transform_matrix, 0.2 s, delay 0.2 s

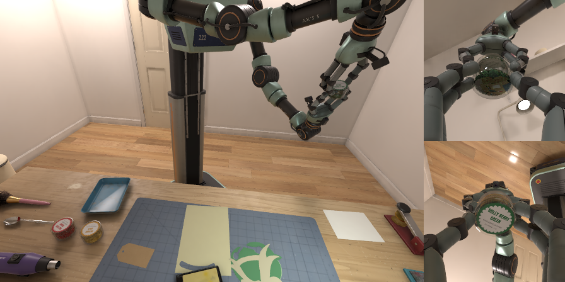R 617 62 408, -22 43 -87, -37 -87 -34, 47, tips 0 -32 145, 12 32 146, -12 32 147. L 602 76 379, 32 -46 83, -40 -86 -32, 40, tips 0 28 144, 12 -26 146, -12 -32 147. Camera 828 -587 542, -66 55 -51, 62 78 4
right matrix: 0.905 -0.367 -0.216 0.617 -0.247 -0.866 0.434 0.062 -0.346 -0.339 -0.875 0.408; gripper: 0.047; thumb: 0.000 -0.032 0.145; index: 0.012 0.032 0.146; middle: -0.012 0.032 0.147
left matrix: -0.860 -0.395 0.322 0.602 0.225 -0.861 -0.455 0.076 0.457 -0.319 0.830 0.379; gripper: 0.040; thumb: 0.000 0.028 0.144; index: 0.012 -0.026 0.146; middle: -0.012 -0.032 0.147

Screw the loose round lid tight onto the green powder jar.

right matrix: 0.893 -0.392 -0.219 0.616 -0.269 -0.858 0.437 0.063 -0.360 -0.332 -0.872 0.408; gripper: 0.032; thumb: 0.000 -0.001 0.134; index: 0.012 0.006 0.139; middle: -0.012 0.005 0.138
left matrix: -0.871 -0.368 0.326 0.603 0.198 -0.870 -0.452 0.076 0.450 -0.330 0.830 0.379; gripper: 0.025; thumb: 0.000 -0.001 0.132; index: 0.012 -0.005 0.139; middle: -0.012 -0.004 0.138
